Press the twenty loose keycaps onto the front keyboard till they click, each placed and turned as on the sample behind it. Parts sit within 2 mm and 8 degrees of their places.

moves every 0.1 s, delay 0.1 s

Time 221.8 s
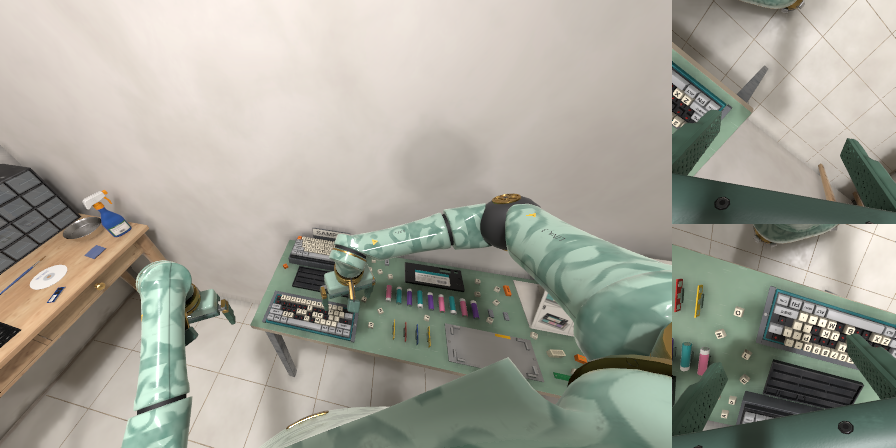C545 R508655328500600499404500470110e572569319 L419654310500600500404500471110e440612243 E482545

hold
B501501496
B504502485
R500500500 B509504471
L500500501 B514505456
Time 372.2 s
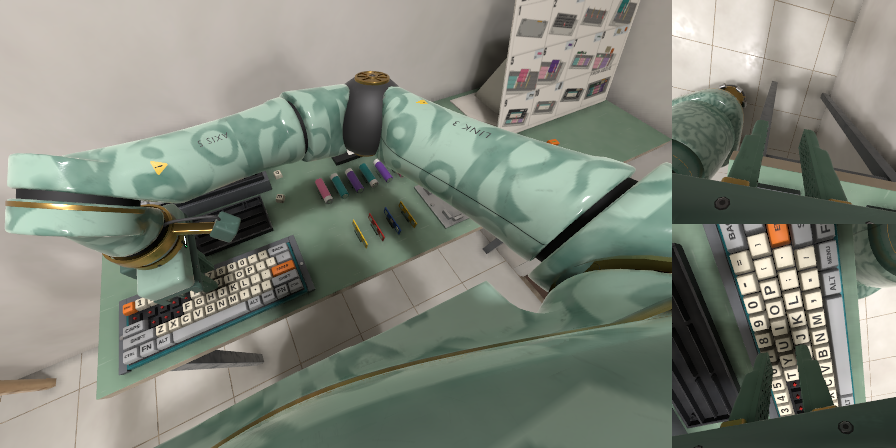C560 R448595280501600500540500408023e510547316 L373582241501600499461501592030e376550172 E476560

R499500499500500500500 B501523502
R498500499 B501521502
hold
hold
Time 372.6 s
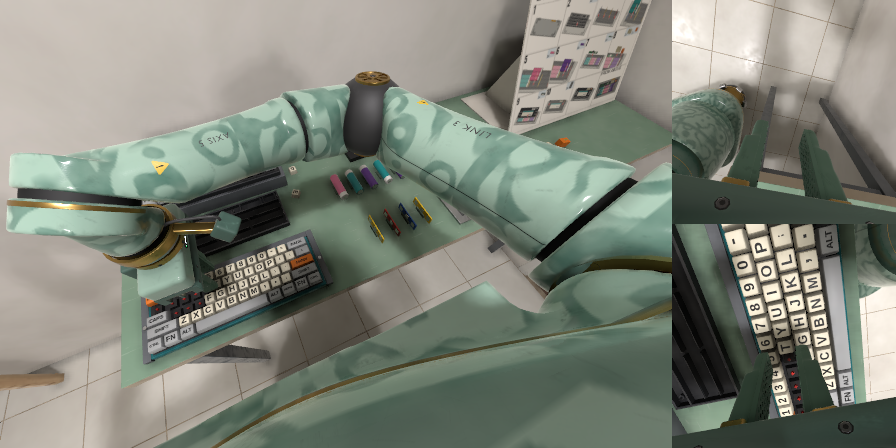C560 R449595280501600500540499408023e511547316 L374583241501600499461501592030e377550173 E476560

hold
hold
hold
hold
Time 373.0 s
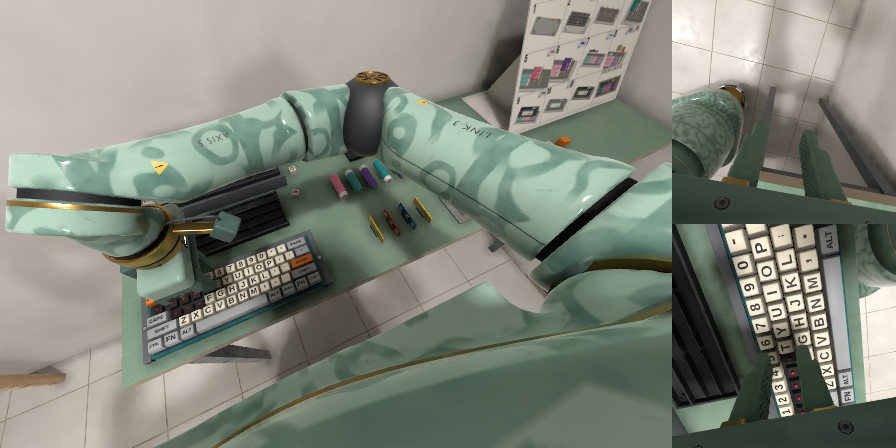C560 R448595280501600500540499408023e510547316 L374582241501600499461501592030e376550173 E476560

hold
hold
hold
R506504506500503500500
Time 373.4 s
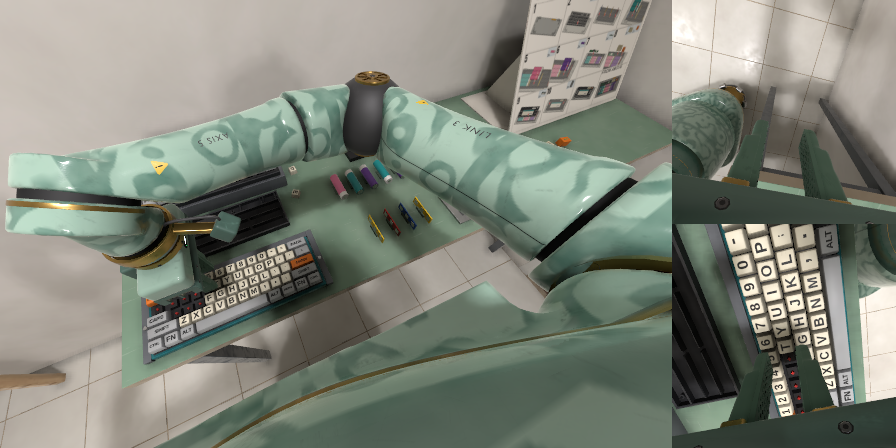C560 R448595280501600500540499408023e510547316 L374582241501600499461501592030e376550172 E476560

R514509513500507500500
R524509524500512500500
R533505533500515500500
R541501541500517500500
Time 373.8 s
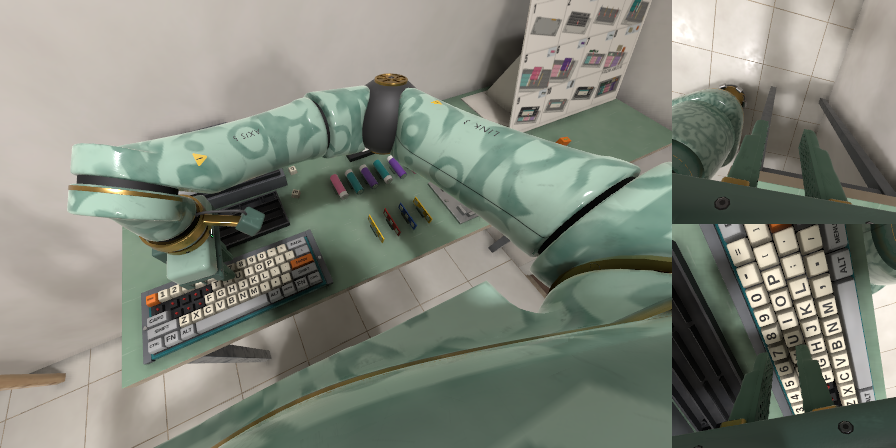C560 R455598287501600500529500404023e516549319 L374582241501600499461501592030e376550172 E476560

R546500545500518500500
R547500547500519500500
R547500547500519499500
R547500548500519499500
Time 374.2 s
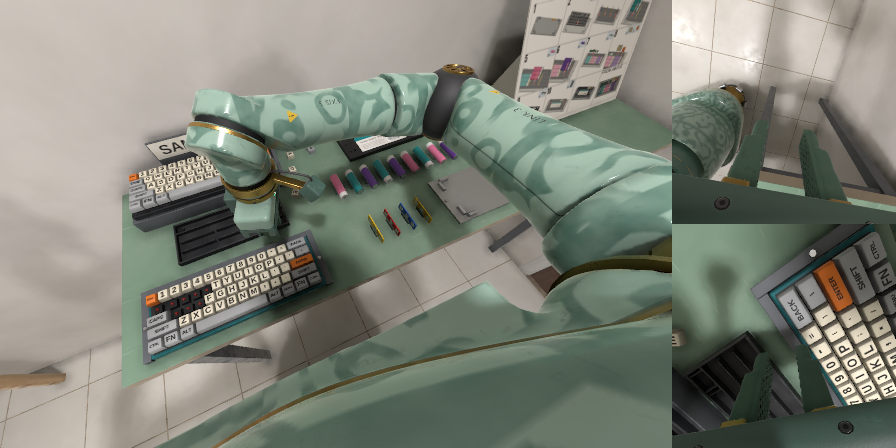C560 R474598305500600499502499400023e539551328 L373582241501600499461501592030e376550172 E476560

R548499548500519499500
R548500547500519500500
R548500548501519500500
R548500548501519499500
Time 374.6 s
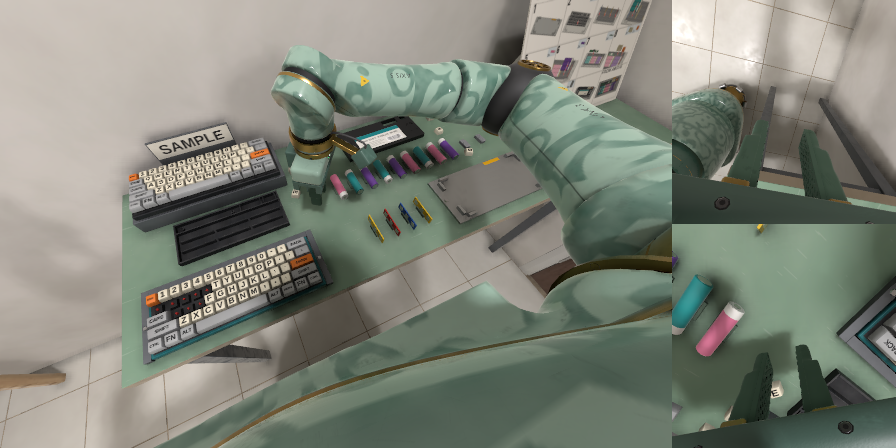C560 R494598324500600499475499403023e563551330 L373582241501600499461501592030e376550172 E476560

R548499547500519499500
R547499547500519500500
R547500547500519500500
R547500547501519499500
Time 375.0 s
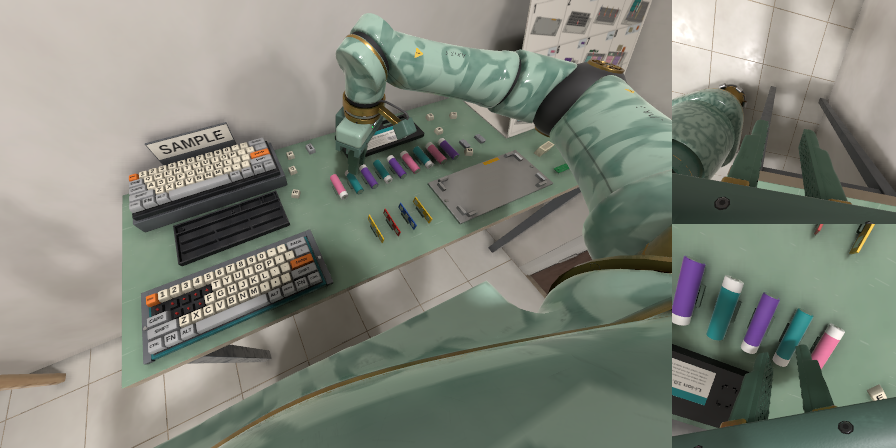C560 R514598344500600499450499414023e582549326 L373582241501600499461501592030e376550172 E476560

R548499547501519499500
R548499547501519500500
R548500547500519500500
R547500547500519500500
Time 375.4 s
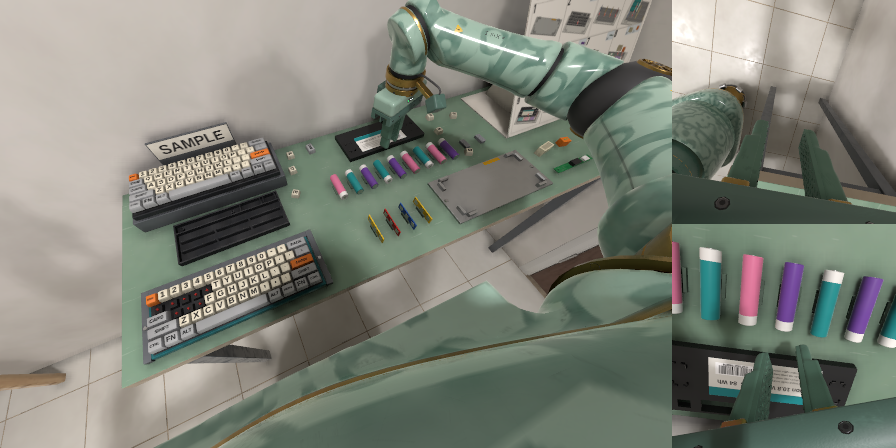C560 R534598364500600499428499431023e592547322 L373582241501600499461501592030e376550172 E476560

R546499547501518499500
R546499547501518499500
R546500546501519499500
R542504542501518500500
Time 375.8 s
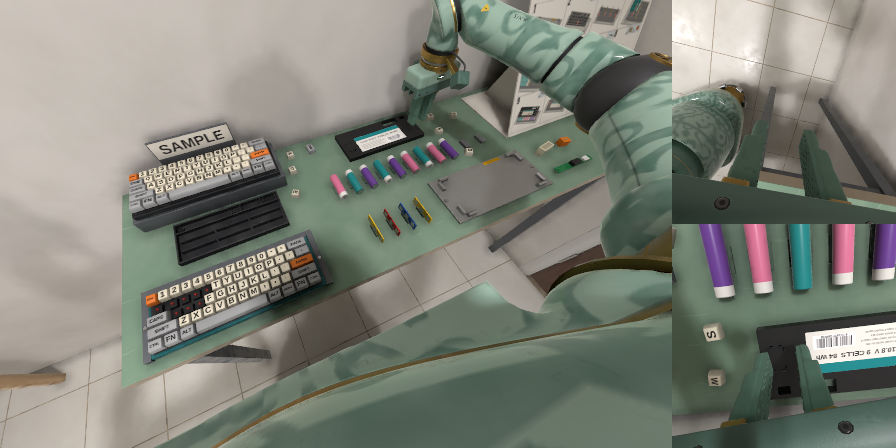C560 R556598385499600499411499455023e591545323 L373582241501600499461501592030e376550172 E476560

R536508537501515500500
R524514525501511499500
R513516514501507499500
R505511506
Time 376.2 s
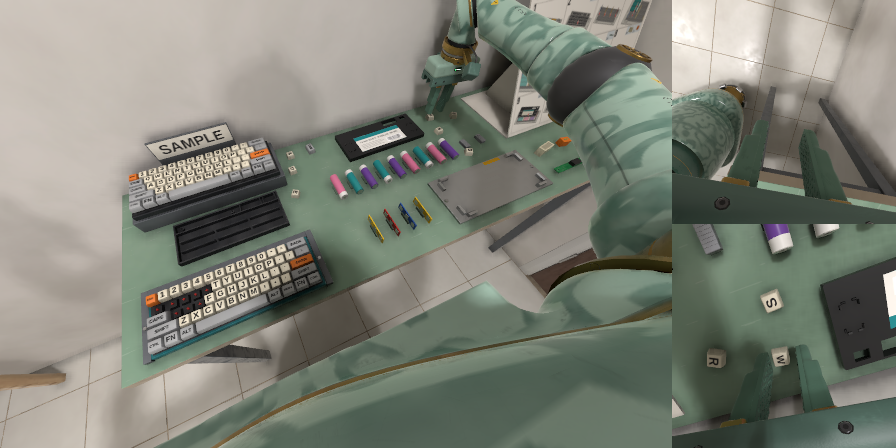C560 R567602396499600499404499471023e584545326 L373582241501600499461501592030e376550172 E476560

hold
hold
hold
hold
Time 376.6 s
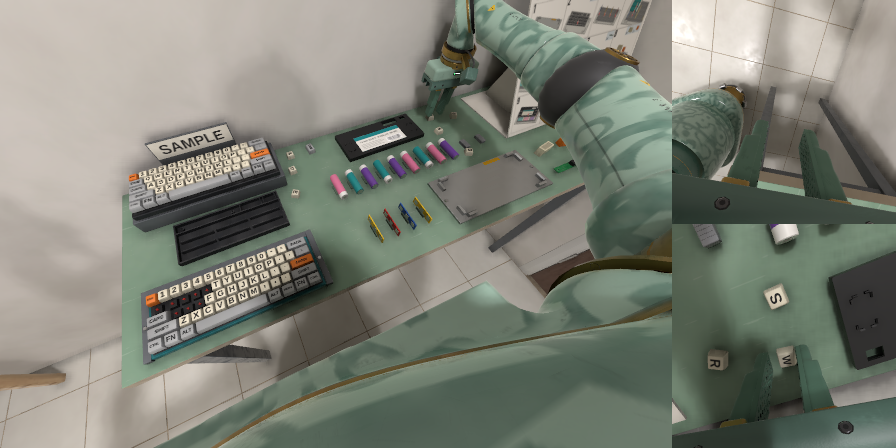C560 R568604397500600500404499472023e582546326 L373582241501600499461501592030e376550172 E476560

R500500500
R500504500
R499512500500501500500
R499514500
R499509500
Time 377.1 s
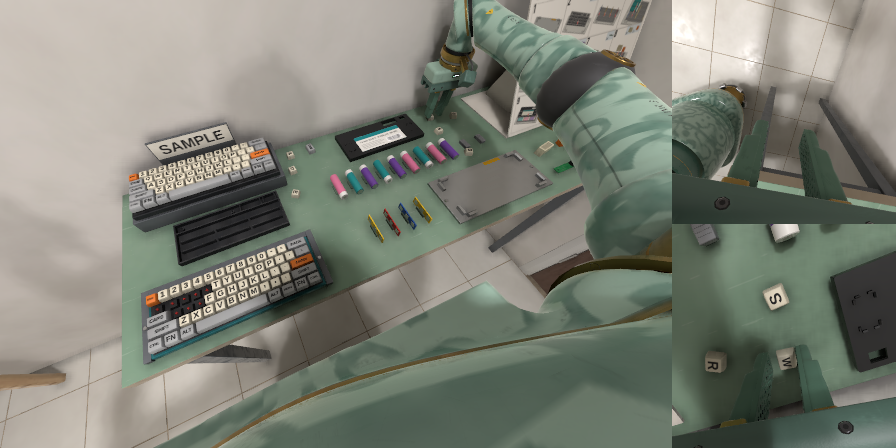C560 R568607397500600499404499473023e581548326 L373582241501600499461501592030e376550172 E476560

R500504500
hold
hold
hold
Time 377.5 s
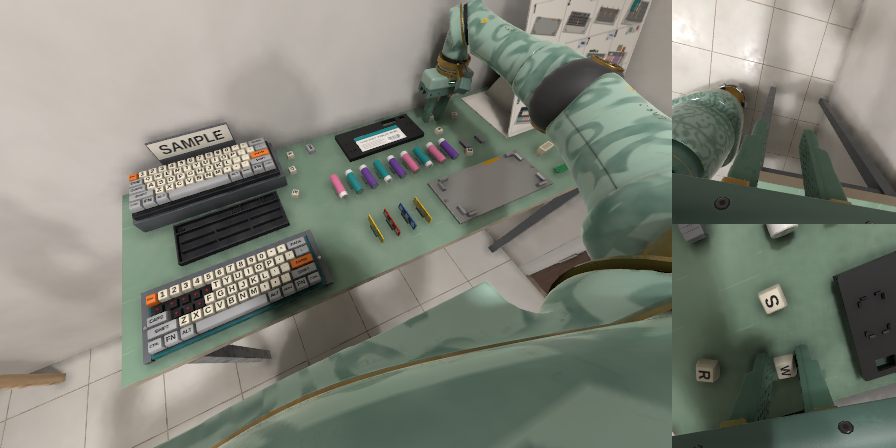C560 R568609397500600500404499473023e581548326 L373582241501600499461501592030e376550172 E476560

R500499500500500500491
hold
hold
hold
R500500499500500500495
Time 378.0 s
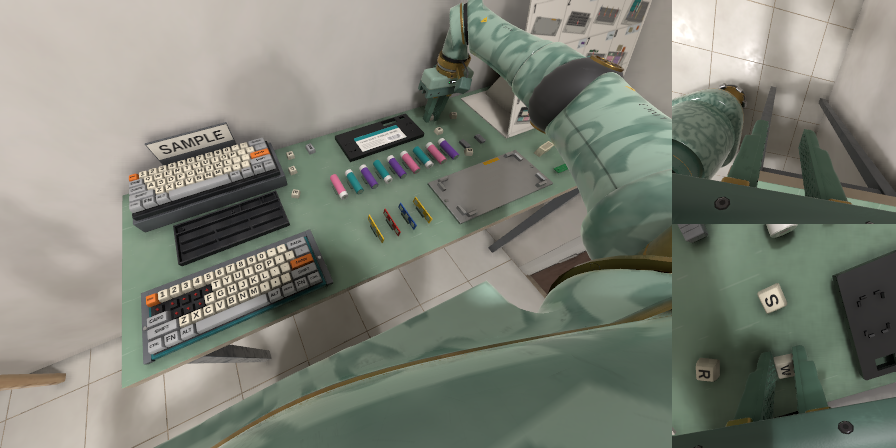C560 R567609397500600500404499473017e580548326 L373582241501600499461501592030e376550172 E476560

hold
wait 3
R499490498
R496479495500498500500
R485472486501487500500
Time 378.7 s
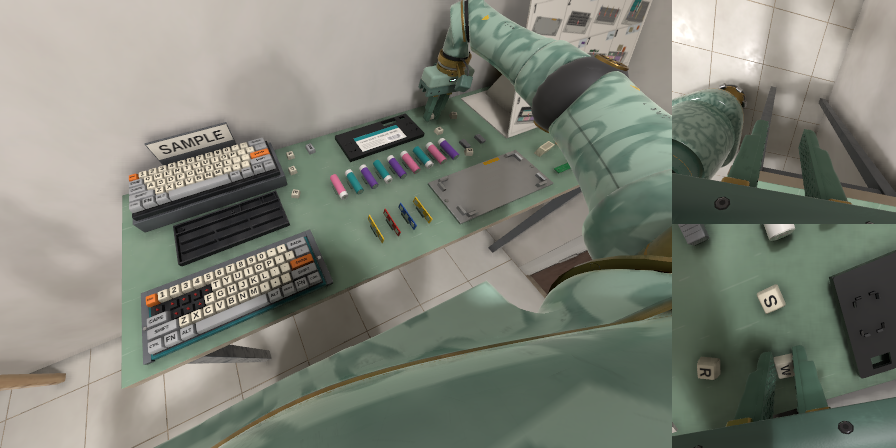C560 R567605396500600500404500472017e583547326 L373582241501600499461501592030e376550172 E476560

R473473475500473500500
R461482464499460500500
R454493457499452500500
R450499453499447500500
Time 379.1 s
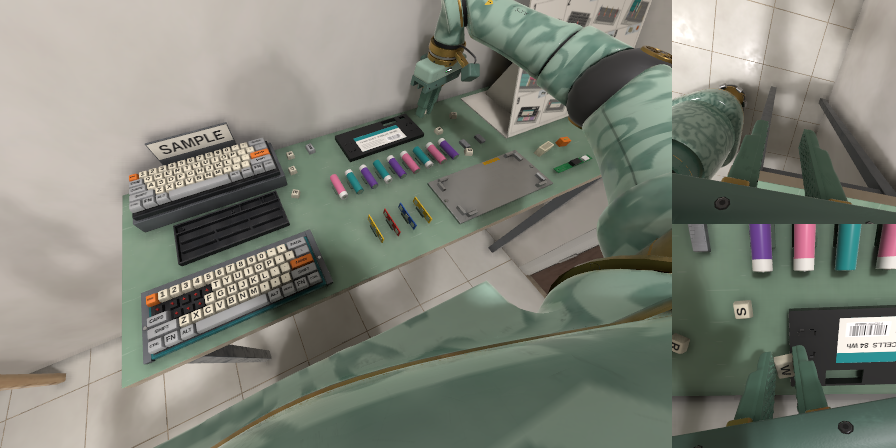C560 R552598383501600501430501428017e591544322 L373582241501600499461501592030e376550172 E476560

R450500451499446500500
R449499452499447500500
R449499452499447501500
R449500452499446500500
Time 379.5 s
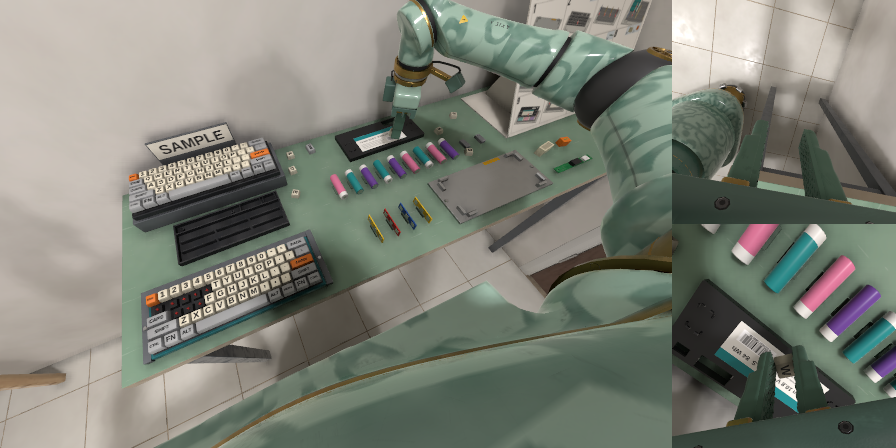C560 R534598366501600501490501401017e592544322 L373582241501600499461501592030e376550172 E476560

R449500452499446500500
R448500452499447500500
R448499452499447500500
R449500452499447500500
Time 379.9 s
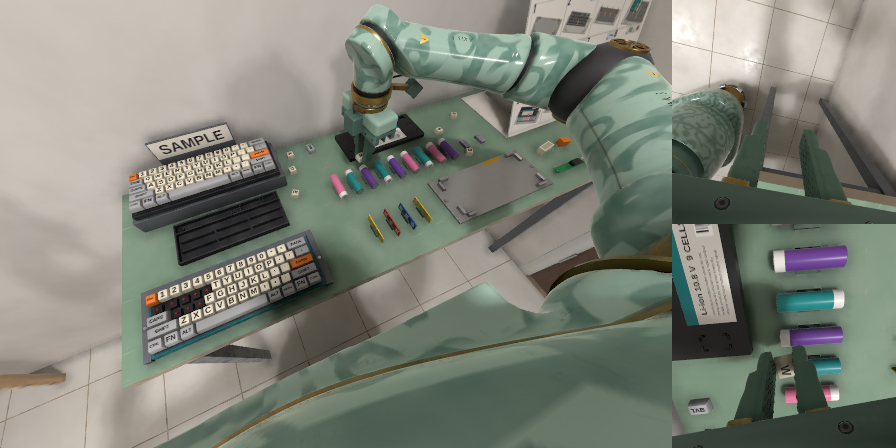C560 R510598344501600500569500428017e580543327 L373582241501600499461501592030e376550172 E476560

R450499453499447500500
R450499453499447501500
R450499452500447501500
R450500452500448501500
